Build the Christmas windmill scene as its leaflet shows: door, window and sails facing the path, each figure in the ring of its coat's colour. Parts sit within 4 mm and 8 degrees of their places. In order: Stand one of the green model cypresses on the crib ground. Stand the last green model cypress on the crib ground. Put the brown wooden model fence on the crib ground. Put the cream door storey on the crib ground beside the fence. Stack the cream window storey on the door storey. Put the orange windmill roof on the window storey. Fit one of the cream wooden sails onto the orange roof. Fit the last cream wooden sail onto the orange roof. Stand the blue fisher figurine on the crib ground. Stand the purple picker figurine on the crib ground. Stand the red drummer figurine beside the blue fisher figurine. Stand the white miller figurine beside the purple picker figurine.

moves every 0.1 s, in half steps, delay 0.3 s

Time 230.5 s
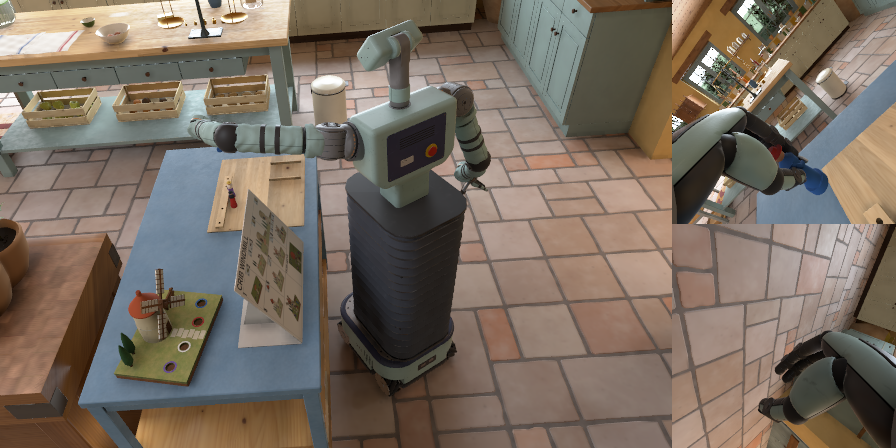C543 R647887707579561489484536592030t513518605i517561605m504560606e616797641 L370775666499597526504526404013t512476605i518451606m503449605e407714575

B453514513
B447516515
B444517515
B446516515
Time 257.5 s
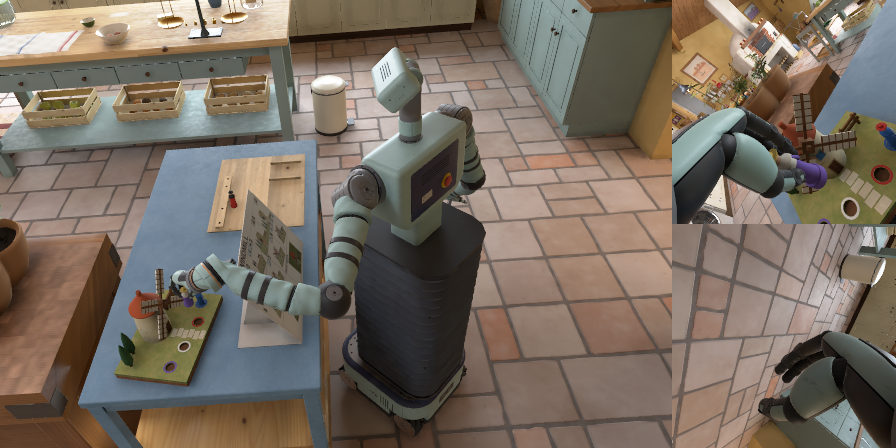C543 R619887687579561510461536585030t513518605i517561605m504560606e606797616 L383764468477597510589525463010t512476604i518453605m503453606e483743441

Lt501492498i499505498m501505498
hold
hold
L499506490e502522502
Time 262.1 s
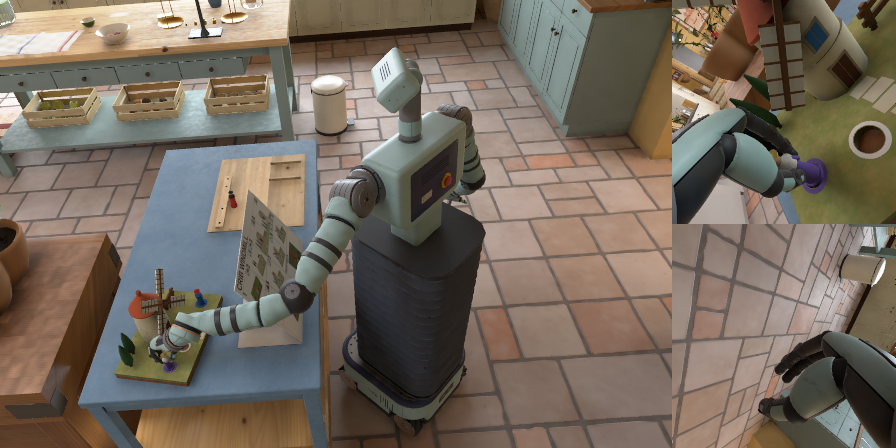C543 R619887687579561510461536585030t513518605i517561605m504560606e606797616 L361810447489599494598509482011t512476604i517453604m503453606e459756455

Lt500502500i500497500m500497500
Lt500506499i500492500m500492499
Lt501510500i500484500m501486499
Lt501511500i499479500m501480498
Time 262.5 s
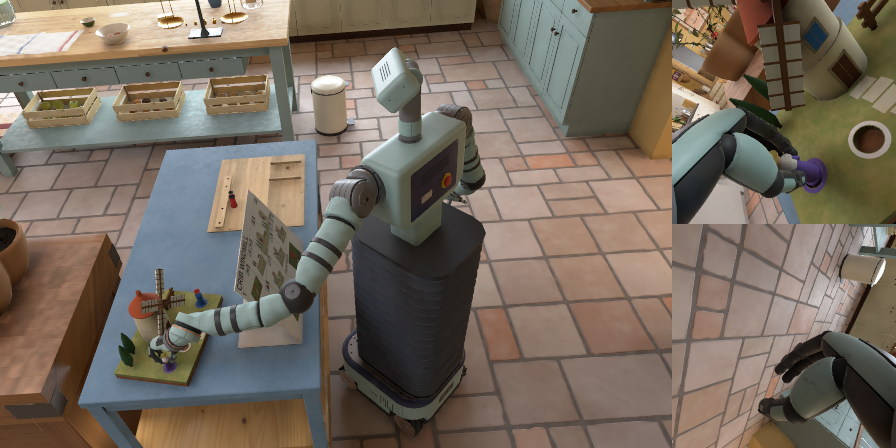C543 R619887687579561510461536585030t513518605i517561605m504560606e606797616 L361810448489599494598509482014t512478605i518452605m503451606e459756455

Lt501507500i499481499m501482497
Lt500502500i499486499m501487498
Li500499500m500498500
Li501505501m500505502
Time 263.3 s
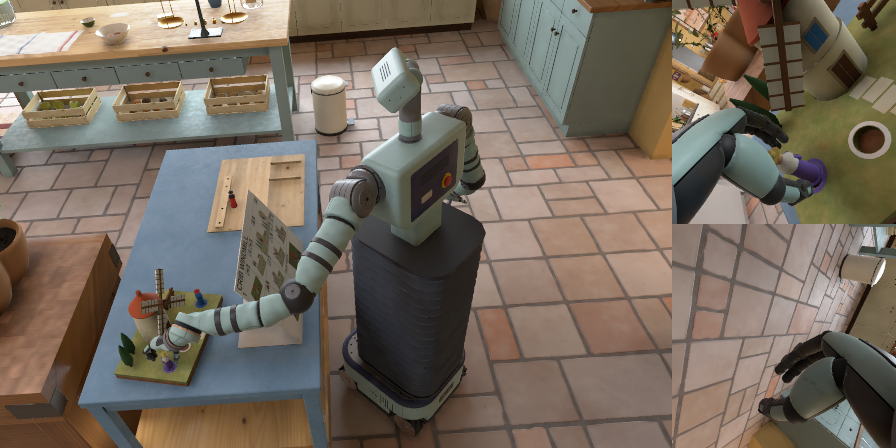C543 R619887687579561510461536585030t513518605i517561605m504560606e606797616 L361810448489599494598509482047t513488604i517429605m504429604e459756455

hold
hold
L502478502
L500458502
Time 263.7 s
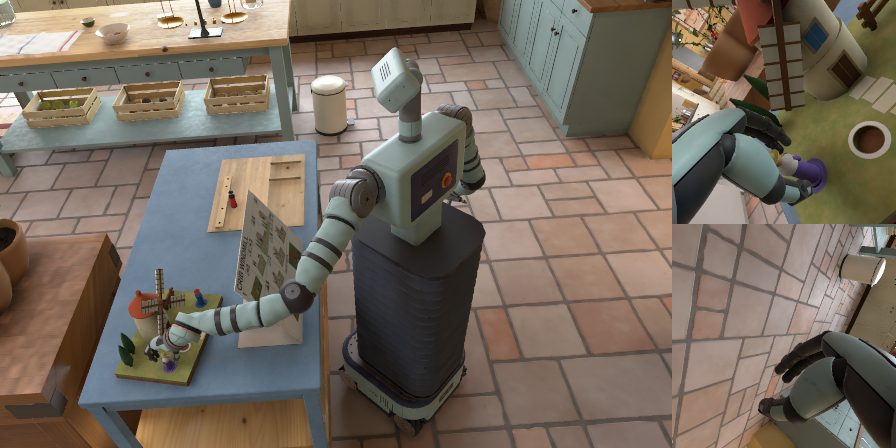C543 R619887687579561510461536585030t513518605i517561605m504560606e606797616 L361810448489599494598509482043t513488604i518433605m504433605e459756455

L494438502
L486422503
L474410507
L463404510
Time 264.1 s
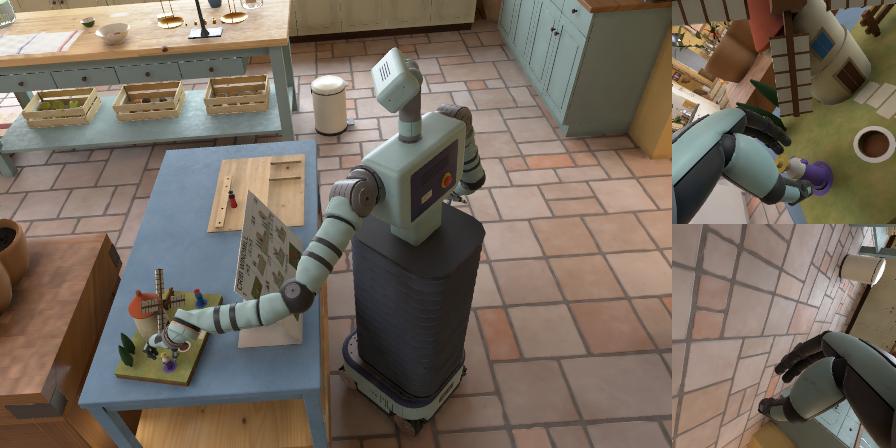C543 R619887687579561510461536585030t513518605i517561605m504560606e606797616 L361804448489599494598509482042t513488604i518433605m504433605e459752453

L459402514
L459402518m500499500
L459402522500500502500
L461402526
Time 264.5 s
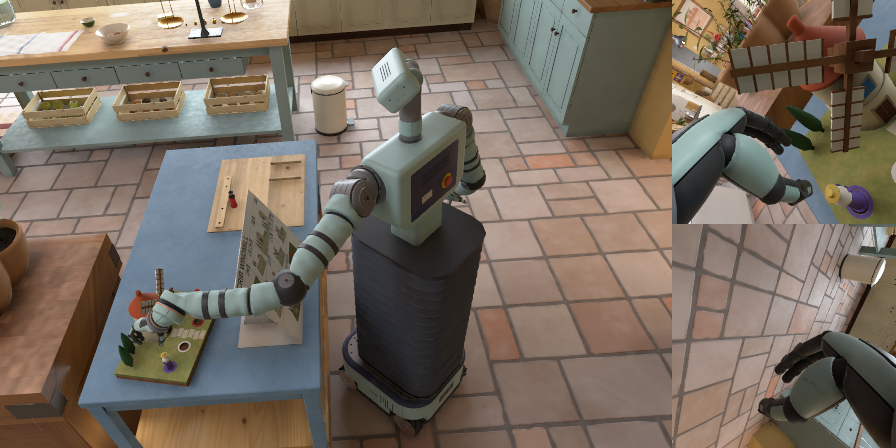C543 R619887687579561510461536585030t513518605i517561605m504560606e606797616 L355787449489599494598509482042t513488604i518433605m504433605e455744454

L464402530500502502500
L466404534t500501500
L468406542500502502500
L472406549500500504500
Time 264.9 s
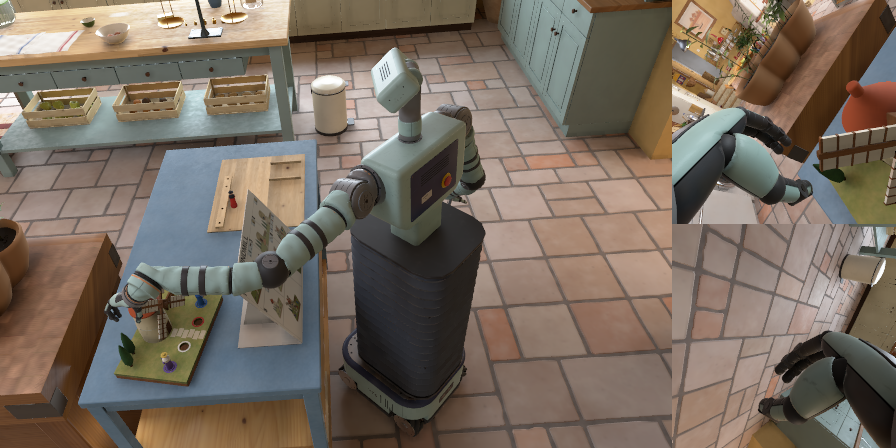C543 R619887687579561510461536585030t513518605i517561605m504560606e606797616 L345763454489599495598510482043t513488604i518433605m504433605e442730462

L477410555
L483416565500502502500i500499500
L490428578
L498442588
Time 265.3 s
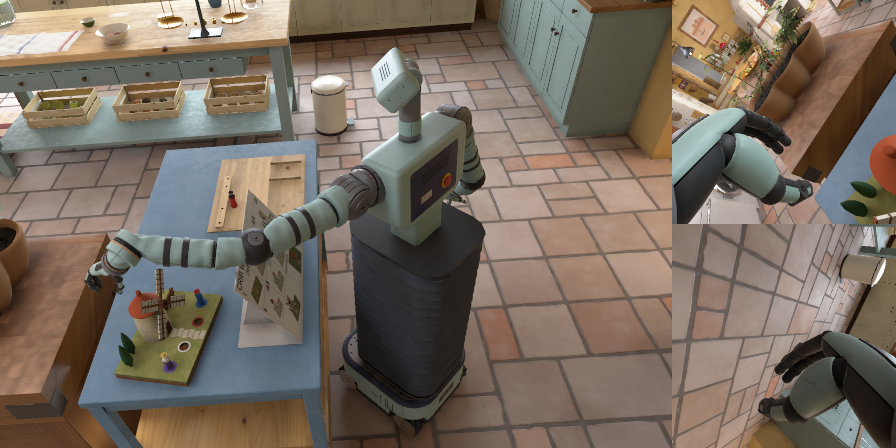C543 R619887687579561510461536585030t513518605i517561605m504560606e606797616 L338745462488599495597511481043t513489604i518433605m504433605e436722470

L505464596500500502500
L511486601
L515506595504498504500
L518522585504496504500t500501500m500499500
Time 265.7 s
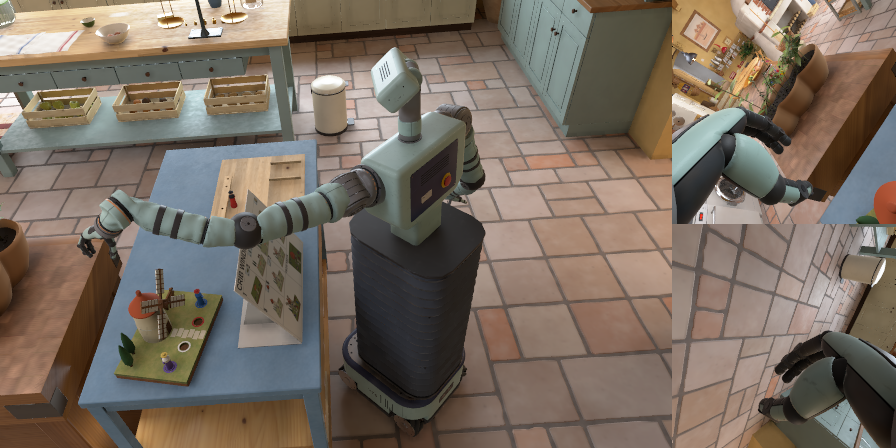C543 R619887687579561510461536584030t513518605i517561605m504560606e606797616 L336729482487599495597512480044t512489604i518432605m504433605e431717477

L515524563504496502500e506502490
L510518541504498502500
L507510520
hold
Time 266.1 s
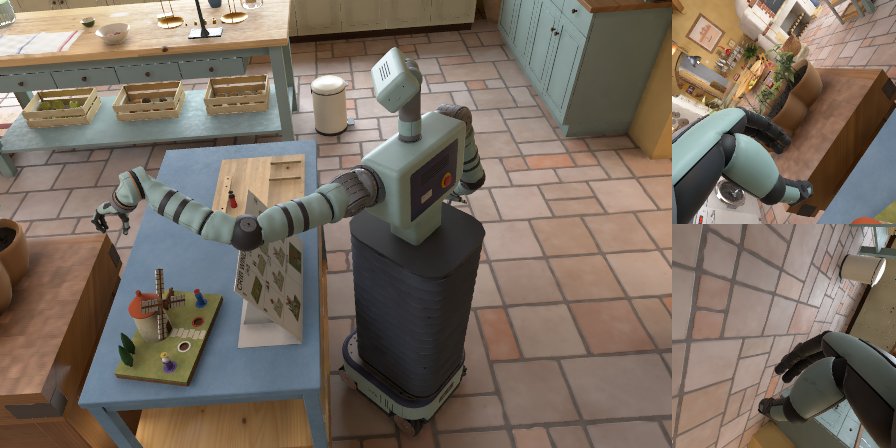C543 R619887687579561510461536584030t513518605i517561605m504560606e606797616 L338732500485599495597514483044t512489604i518432605m504432605e432718475

hold
hold
hold
hold
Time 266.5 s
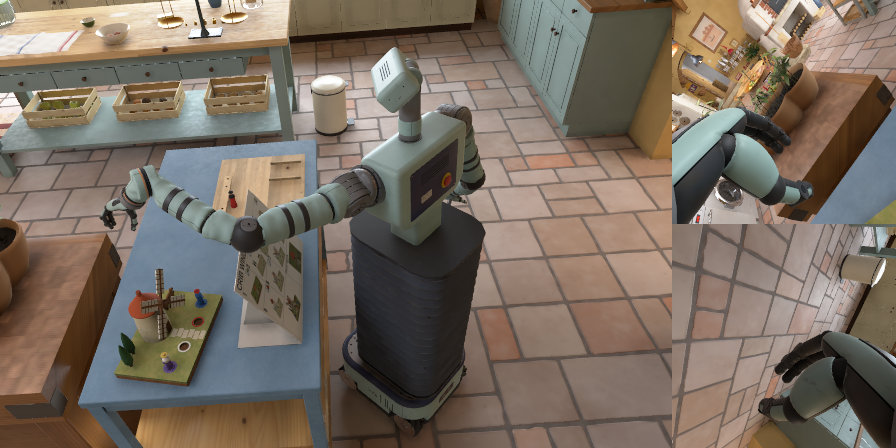C543 R619887687579561510461536584030t513518605i517561605m504560606e606797616 L339735505484599496597515484045t512489604i518432605m504432605e433718474

L504496500
hold
hold
hold
B499493495
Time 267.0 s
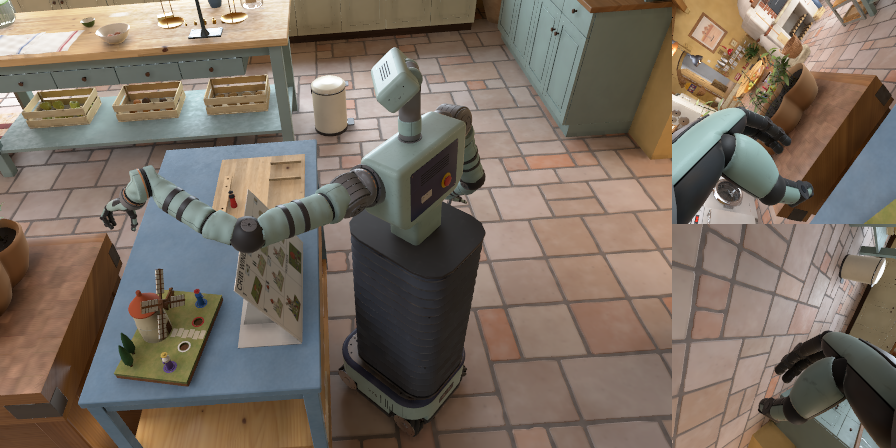C543 R619887687579561510461536584030t513518605i517561605m504560606e606797616 L340735505484599496598515484045t512489604i518432605m504432605e433718474

B498480486
B497468478
L518484513 B495457470
B494448464
B494442461
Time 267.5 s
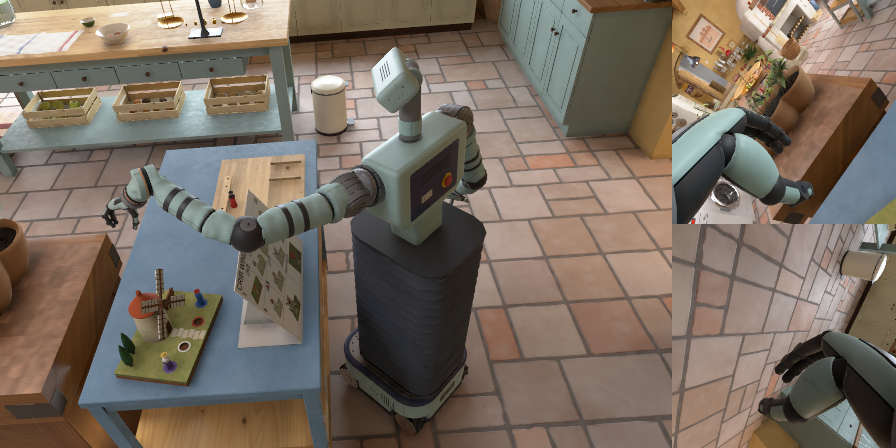C543 R626886688579560508464536586030t513518605i517561605m504560606e614797619 L341736513485599497597515481045t512489604i518432605m504432605e436718484

B493441459
B493443460
B494448464
B495456469
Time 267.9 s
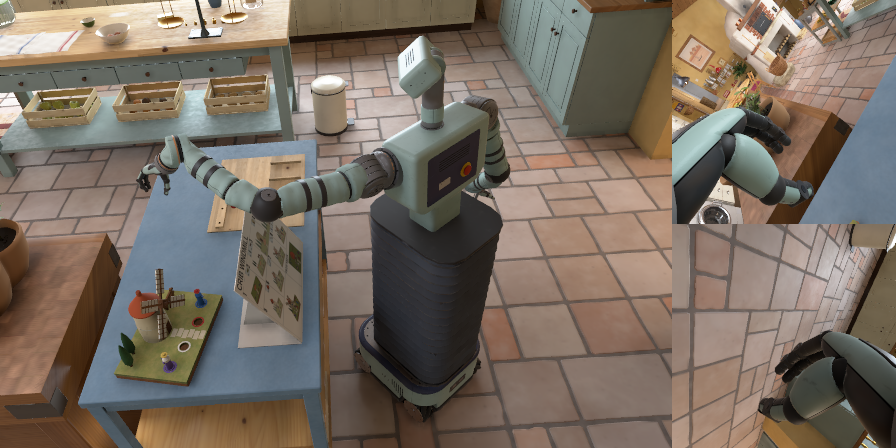C543 R660888694579561499473537589030t513518605i517561605m504560606e641797625 L359734553484599498594515470045t512489604i518432605m504432605e448718512

B497467477
B498479486
B499491494
hold
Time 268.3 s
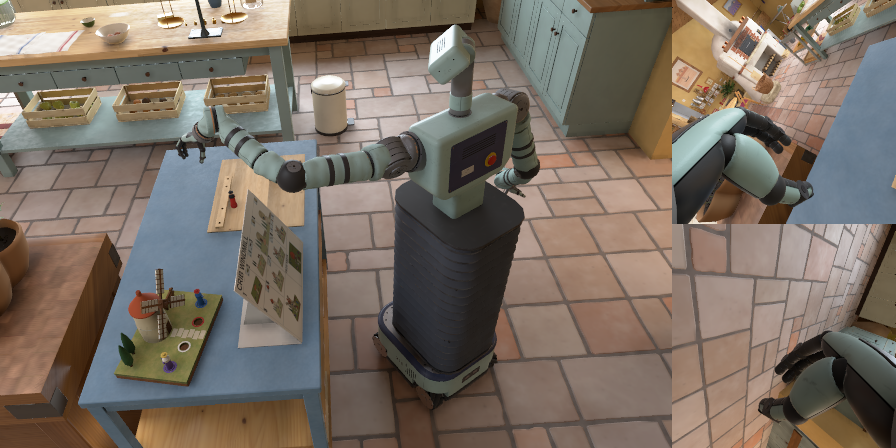C543 R689888694579561491482537591030t513518605i517561605m504560606e659797627 L375734584483599500591515461045t512489604i518432605m504432605e457718531

hold
hold
hold
hold
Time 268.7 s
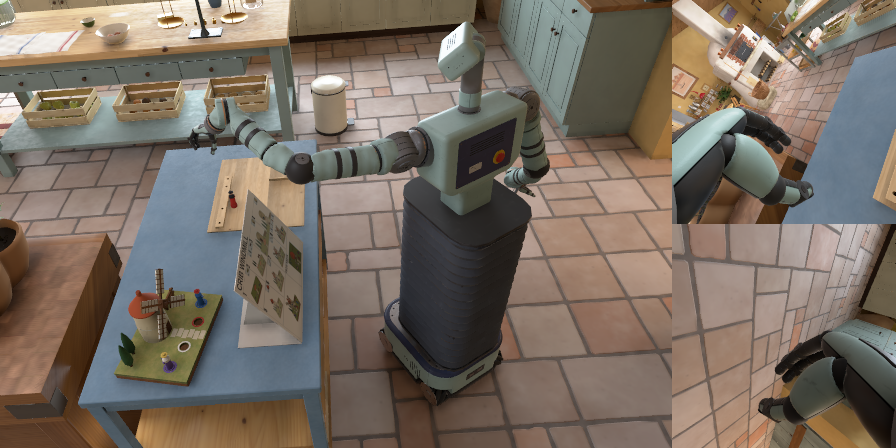C543 R697887694579561489484536592030t513518605i517561605m504560606e666797627 L380734591483599500590515459045t512489604i518432605m504432605e461719537

hold
hold
hold
L501512506
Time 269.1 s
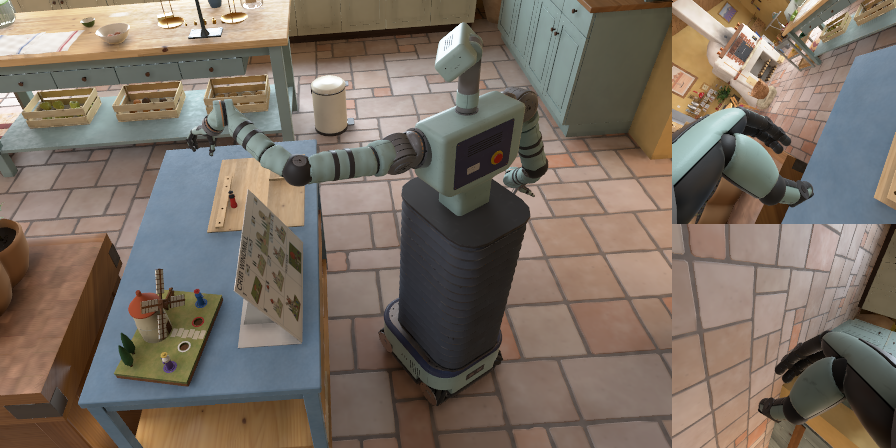C543 R696887694579561489484537592030t513518605i517561605m504560606e665797628 L380734591483599500590515459045t512489604i518432605m504432605e461718537

L503528516500502502500
L506550527503504503500
L506568536505506505500
L507578541506506507500
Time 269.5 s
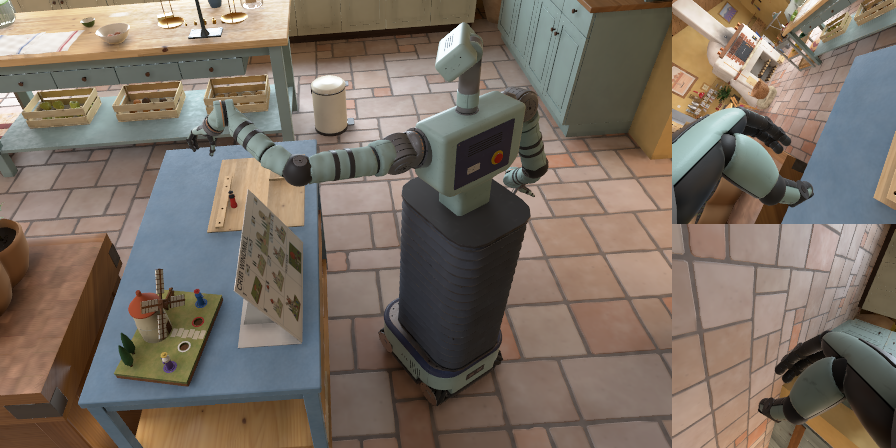C543 R696887693579561489484536592030t513518605i517561605m504560606e665797628 L379737592483599501590515459045t512489604i518432605m504432605e461720536

L510584545508506508500i500499500
L510584547508502507500
L508584547506494507500
L509582551506486507500
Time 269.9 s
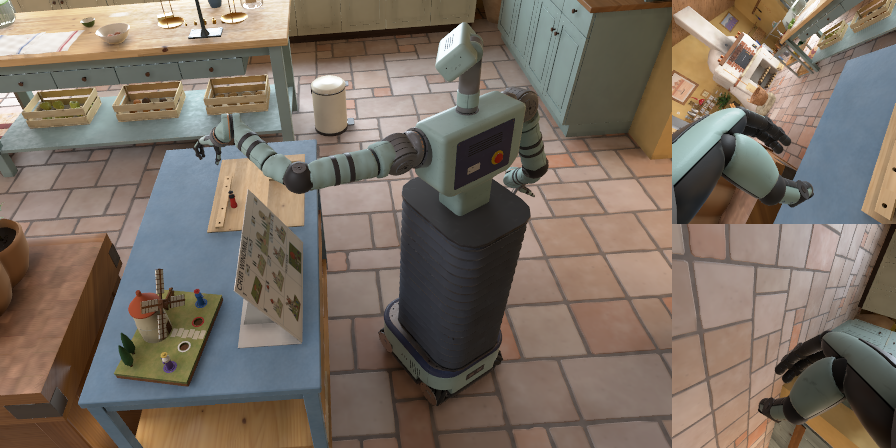C543 R696887693579561489484536592030t513518605i517561605m504560606e665797628 L380751599480598504588520456045t512490604i518432605m504432605e461726536

L510582553505480505500
L507584552505474503500
L504582548505472503500
L503580540502474502500
